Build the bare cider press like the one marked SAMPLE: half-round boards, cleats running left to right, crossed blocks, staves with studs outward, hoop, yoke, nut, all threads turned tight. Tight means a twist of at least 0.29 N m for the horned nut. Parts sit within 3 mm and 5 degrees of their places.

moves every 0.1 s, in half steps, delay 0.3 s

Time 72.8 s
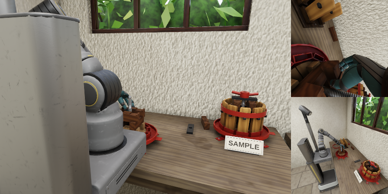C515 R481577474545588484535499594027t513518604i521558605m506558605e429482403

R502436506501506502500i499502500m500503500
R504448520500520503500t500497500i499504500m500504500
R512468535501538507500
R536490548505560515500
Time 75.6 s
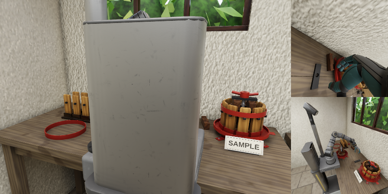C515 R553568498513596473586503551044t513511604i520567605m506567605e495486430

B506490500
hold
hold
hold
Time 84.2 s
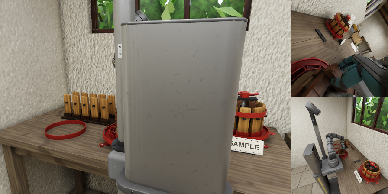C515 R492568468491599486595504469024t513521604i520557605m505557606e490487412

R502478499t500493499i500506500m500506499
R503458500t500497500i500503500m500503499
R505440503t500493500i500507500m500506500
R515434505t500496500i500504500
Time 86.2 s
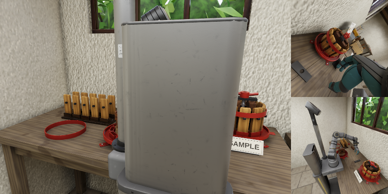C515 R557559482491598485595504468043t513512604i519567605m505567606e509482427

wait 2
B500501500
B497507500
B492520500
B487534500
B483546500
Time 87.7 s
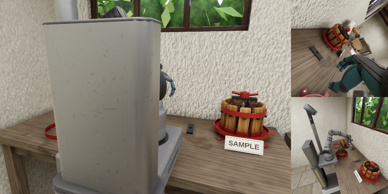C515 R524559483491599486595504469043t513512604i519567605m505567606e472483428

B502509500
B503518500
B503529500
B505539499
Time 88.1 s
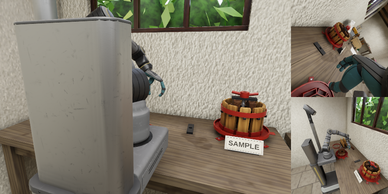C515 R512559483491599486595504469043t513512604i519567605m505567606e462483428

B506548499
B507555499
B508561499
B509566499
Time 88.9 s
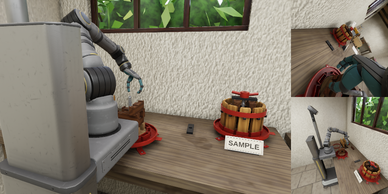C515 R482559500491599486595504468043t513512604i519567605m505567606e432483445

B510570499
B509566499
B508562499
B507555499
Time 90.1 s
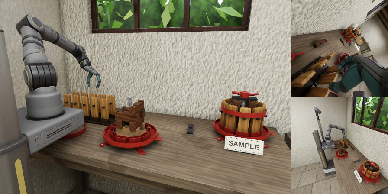C515 R422559533491599486594504468043t513512604i519567605m505567606e372483478

hold
hold
hold
R520506504503496500500
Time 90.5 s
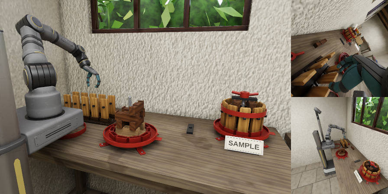C515 R422559533491599486594504467043t513512604i519567605m505567606e371483478

R538514510506488500500
R563522517511472504500
R581526523517456504500
R597530527523440509500
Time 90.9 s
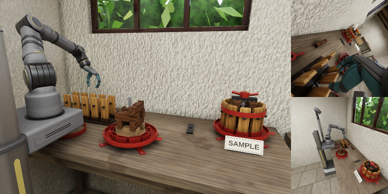C515 R423559534491599487595504469043t513512604i519567605m505567606e371483478

R607534529526428512500
R611540531529422515500
R610542529530420516500
R602540526529424515500e635490494
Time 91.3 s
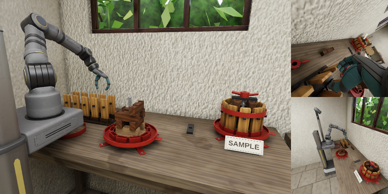C515 R434563537491599492599509490043t513512604i519567605m505567606e377481479

R595538521526430512500e641500489
R588538519525436510500e649514482
R585542516525438510500e659530473
R587546515525438510500e663550465
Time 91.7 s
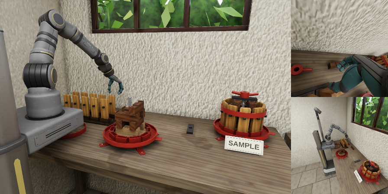C515 R454572543480598502589517543043t513512604i519567605m505567606e396477479

R590554515529434512500e667578458
R592560515533432514500
R590564515534438515500
R580564510530448514500
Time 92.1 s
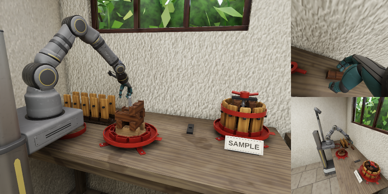C515 R468580546473596506566514574043t513512604i519567605m505567606e422482476

R558562506522462510500
R534556502514476507500
R514538501
hold
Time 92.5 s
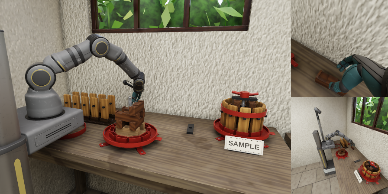C515 R482591548462592510535503594043t513512604i519567605m505567606e446502471

hold
hold
hold
hold
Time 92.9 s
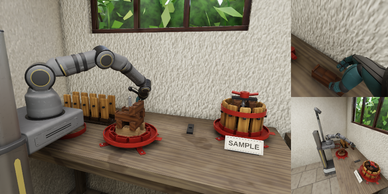C515 R485597549459591511527500596043t513512604i519567605m505567606e452514471

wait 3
R498514501
R498530501t500504500i501497500m500497499
R498544501t500506500i501495500m500494499
R500544500i500495500
R500530500t500504500i500495500m501495500
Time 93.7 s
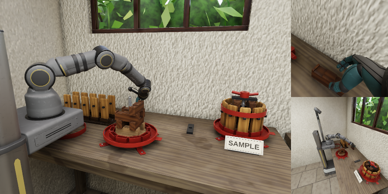C515 R485598549459591512528500596043t513512604i520567605m505567606e452514471

Rt500504500i500495500m501496500
Ri500496500m500496500
Rt500503500i500496500m500496500
Rt500504500i500495500m500496500
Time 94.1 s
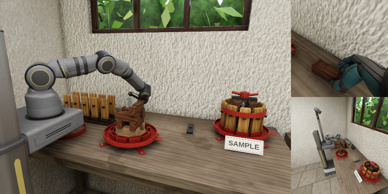C515 R485605549459591512528500596032t513517604i520562605m505561605e453520472

Rt500499500m500501500
Rt500501500i499500500m499500500
Rt501512497i499496498m499495498
Rt502524493i498490497m499489496
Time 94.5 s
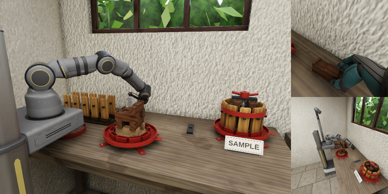C515 R485605549459591512528500596026t513519605i520557605m506557605e453520472

R500496500t503531488i498486495m500485494
R499480498500498500500t503529489
R498460491500494500500i499485495m500485494
R494440471501482502500
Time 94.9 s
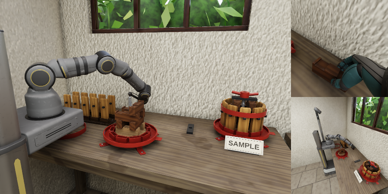C515 R485605549459591512528500596024t513521604i520557605m505557605e453520472

R490426445501468502500
R485418415500450503500
R481412395500438503500
R477408379500428503500
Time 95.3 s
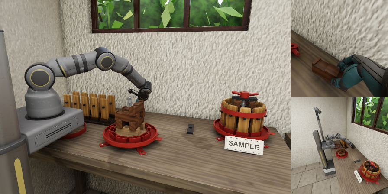C515 R484598546459591509522500598022t513521604i520556605m506556605e452516471

R477408372500424503500
R475410368500420503500
R474416366497420503500
R474420363497420503500
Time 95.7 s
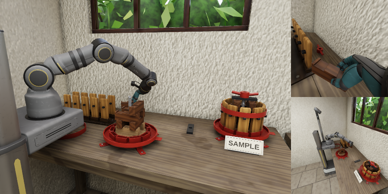C515 R481583528458590494486500599022t513521604i521556605m506556605e453507464

R477426361498418501500
R480438358498418501500
R482450360500420500500
R486470374500430500500
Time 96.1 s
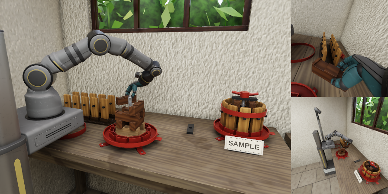C515 R477569504465590475442500582022t513521604i521556605m506556605e451499458

R492488393500442500500
R498508425500460500500
R505520454500476500500
R506520479500488500500
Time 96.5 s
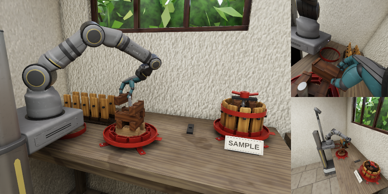C515 R475561480480591463413500549022t513521604i521556605m506556605e446491452

hold
hold
hold
hold
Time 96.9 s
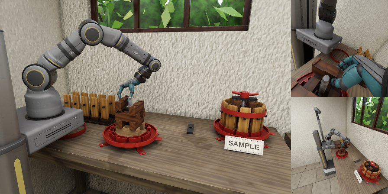C515 R475564472485591461407500536022t513521604i521556605m506556605e446489450

R500502500497502500500
R500506500496504498500
R500508500496504498500t504529488
R500510500496504498500
R500514500
R500518500
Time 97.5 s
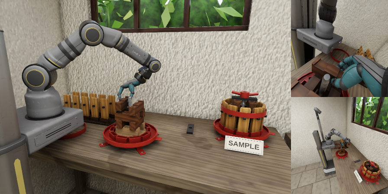C515 R476565472485590460407501536022t513521604i521556605m506556605e446490451

R500514500
hold
hold
hold
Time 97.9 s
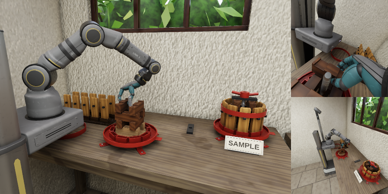C515 R476567472485590458407502537022t513521604i521556605m506556605e447491451

Rt502515495i499493498m499492497
Rt499500500i500499500m500499500
Rt500499500i500501500m500501500
Rt500499500i500502500m500502500
Rt500499500i500503500m500503500
R500496503t500498500i500503500m500503500
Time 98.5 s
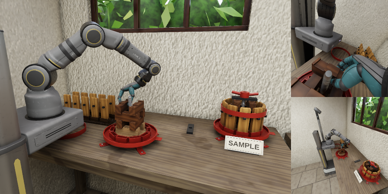C515 R476568472485590458407502537025t513519604i521556605m506556605e447491451

R498482501t500494500i500506500m500506500
R498464501t500496500
R500448500i499503500
R497444503502500499500i499501500
R483450517506500498500
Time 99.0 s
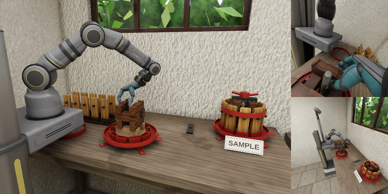C515 R476568472485590458407502537030t513518604i521560605m506560605e447491451

R462462536512500495500t500498500i500503500m500503500
R433476563520498493500t500493500i500508500m500508500
R407488585526498491500t500493500
R389498604531498489500
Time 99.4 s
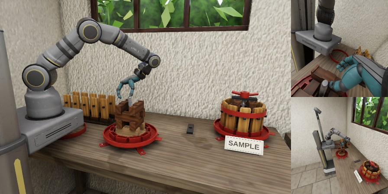C515 R475559472486590459407503537037t513514604i520564605m506564605e443487450

R380506612533498490500
R377508614535498488500
R377510614536498490500
R377510614538498489500
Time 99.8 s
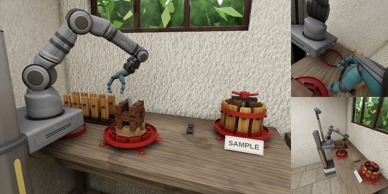C515 R461556486492596472407502537051t513508604i520571605m506571605e434478450

R377512614539498490500
R375512616538498489500
R375512616538498489500
R374512614538498489500
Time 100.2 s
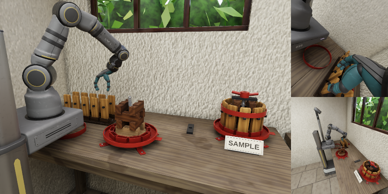C515 R440558506499600492407501535052t513507604i520571605m506572605e423472452

R374512611541498489500
R374514611541500489500
R376516610539500487500
R382518602536500487500
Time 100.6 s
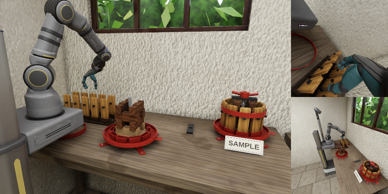C515 R419560527506599514406501534052t513507604i520571605m506572605e416470454

R394522589535500488500
R423528564526502491500
R453532541517502496500
R480524520
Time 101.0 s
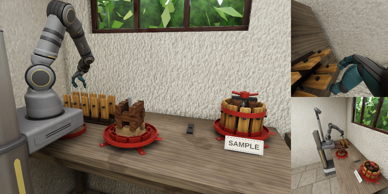C515 R397563546513592536406500534052t513507604i520571605m506572605e416471460

hold
hold
hold
R501516502
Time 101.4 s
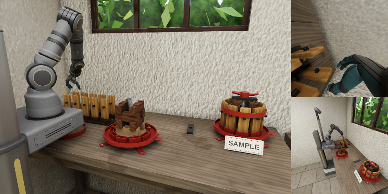C515 R387568555517587546406500535052t513507604i520571605m506572605e421477468

R501534502502498499500t500504500i500497500m500497500
R501546502t500506500i500494500m500495500
R503544500t500506500
R500530500t500505500i500495500m500495500
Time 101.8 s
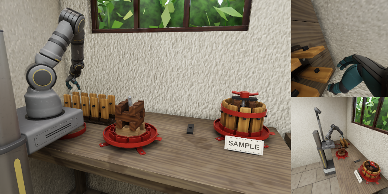C515 R387568555517587547406500535052t513507604i520571605m506572605e423478468

Rt500501500i500495500m500495500
Rt500499500i500501500
Rt500503500i500499500m499500500
Rt501510499i500498500m500499500
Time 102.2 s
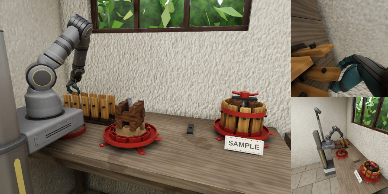C515 R387576555517586547406500534042t513512604i520566605m506567605e430484472

Rt501515498i499494500m500496499
Rt501514498m500494499
Rt501514498i499492499m500492498
Ri500491499
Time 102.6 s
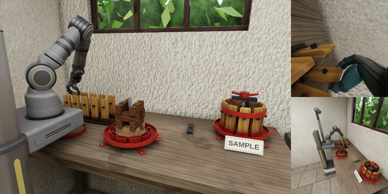C515 R387576555517586547406500534041t512512604i520566605m505566605e430484472

R503498500
R503482500
R503464500
R504446505500504500500
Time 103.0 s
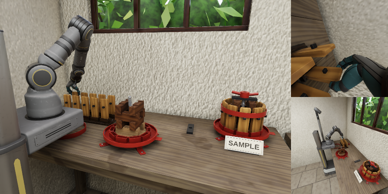C515 R387576555517586547406500534039t513513604i520565605m506565605e430484472

R509438513497510500500
R522428531493522501500
R538416547489538499500
R558408548489558496500
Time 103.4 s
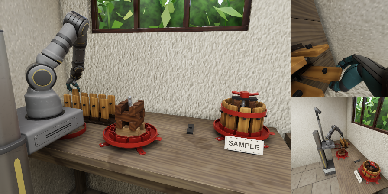C515 R387572556518586547406500534039t513513604i521565605m506565605e426480470

R577404540491574492500
R589412518492586488500
R597422498493590485500
R602436478494592484500t502514498i498491498m500499500
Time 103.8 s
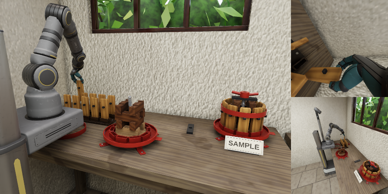C515 R394557562529589536418504556039t513513604i521564606m506565605e409472467

R609444464494594481500
R614454449494596481500
R616462439494596481500t503512498i498489498
R617474425493596482500
